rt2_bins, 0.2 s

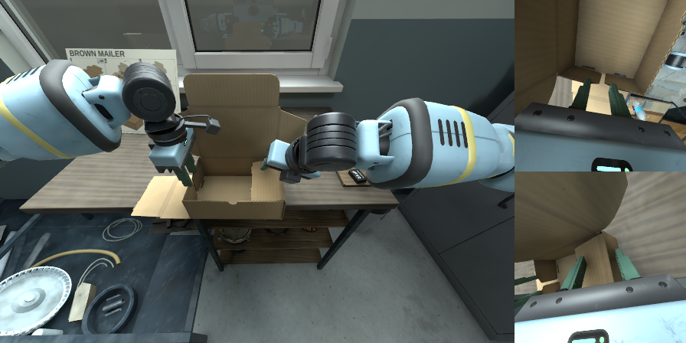R 564 -49 834, 55 29 -78, -2 -93 -37, 54. L 539 169 838, 8 0 -100, -100 2 -8, 33. Base. Head 0 45. Camera 239 -1 1148, 71 0 -70, 0 -100 0

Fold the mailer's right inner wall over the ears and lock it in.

0 128 128 116 86 131 128 159 128 128 128 128 128 128 174 128 128 128 128 128
